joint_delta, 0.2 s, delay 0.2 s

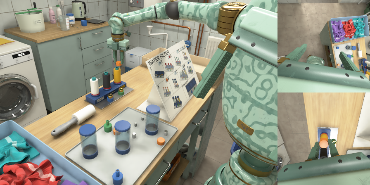R joints 88 88 -102 63 -109 89 -95, 321 -699 166, -2 -1 -100, -69 73 1, 30. L joints 123 46 -93 113 127 -103 109, 466 176 443, 41 -7 -91, 13 -98 13, 110. Torso joints 419. Base. Camera 670 315 598, -37 -78 -51, -91 41 3

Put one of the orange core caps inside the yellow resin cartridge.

R496486502502501497517494 B500500500
